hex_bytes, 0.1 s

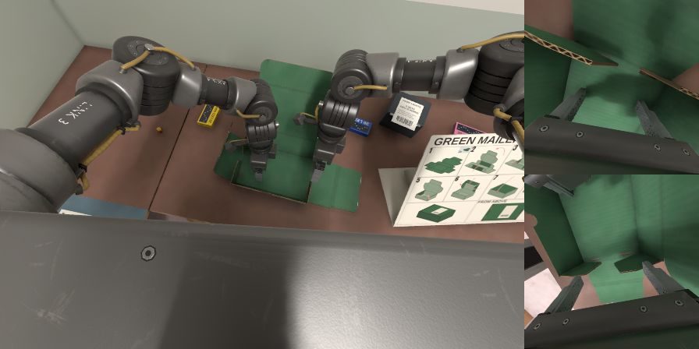R 163 647 330, -4 99 -12, 27 13 95, 106. L -2 728 363, 1 100 0, 13 0 99, 89. Base. Camera 743, 0 91 41, 100 0 0

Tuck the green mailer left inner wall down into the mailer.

7FF7F980380980C8000A3800800800800800800314800800800
